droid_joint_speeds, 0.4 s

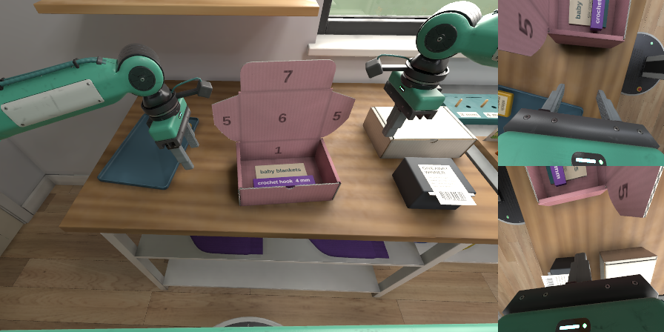R joints 123 57 -119 109 106 -84 -47, 543 -326 163, 1 0 -100, 100 5 1, 0. L joints 87 44 -81 113 96 -85 -23, 523 132 114, -2 -23 -97, -100 3 1, 62. Torso joints 506. Base. Head -1 49. Camera 133 -1 514, 66 -1 -75, -1 -100 0

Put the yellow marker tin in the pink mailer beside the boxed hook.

[0.00, 0.00, 0.00, 0.00, 0.00, 0.01, 0.00, 1.00, -0.11, -0.03, -0.02, -0.74, 0.03, 0.02, -0.87, 0.41, 0.003, 0.000, 0.000, 0.000, 0.00, 0.00]
